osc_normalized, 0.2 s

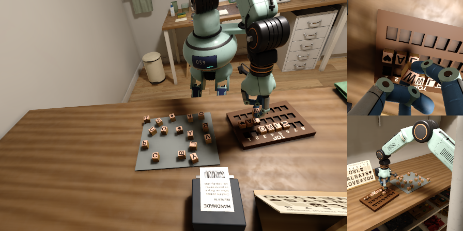R 532 271 907, 1 0 -100, -13 99 0, 29, tips 0 28 103, 17 9 147, -18 10 147. Camera 1024 230 1356, -64 -35 -68, -32 93 -17

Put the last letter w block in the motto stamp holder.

[-0.065, 0.138, -0.062, -0.006, -0.004, 0.346, 0.79, 0.000, 0.000, 0.000, 0.000, 0.000, 0.000, 0.000, 0.000, 0.000]
